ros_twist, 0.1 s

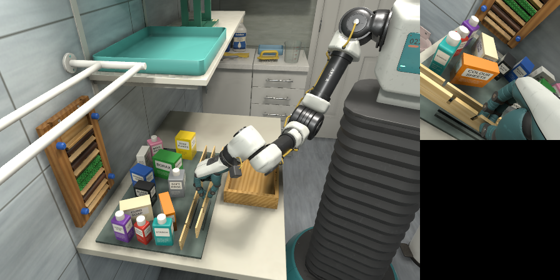R 525 -425 98, 2 -4 -100, 36 -93 4, 0, tips 15 39 124, 24 54 125, 7 54 125, -10 39 60, -21 39 54. Base. Camera 1049 -59 696, -70 -47 -54, -54 84 -2

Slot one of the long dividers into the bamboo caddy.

twist: {linear: {x: -0.239, y: 0.034, z: 0.079}, angular: {x: -0.01, y: -0.02, z: -0.06}}
gripper: {position: 0.000}
thumb: {thumb_x: 0.000, thumb_y: 0.000, thumb_z: 0.000}
index: {index_x: 0.000, index_y: 0.000, index_z: 0.000}
middle: {middle_x: 0.000, middle_y: 0.000, middle_z: 0.000}
ring: {ring_x: 0.000, ring_y: 0.000, ring_z: 0.000}
little: {little_x: 0.000, little_y: 0.000, little_z: 0.000}
cmd_vel: {linear: {x: 0.000, y: 0.000}, angular: {z: 0.00}}
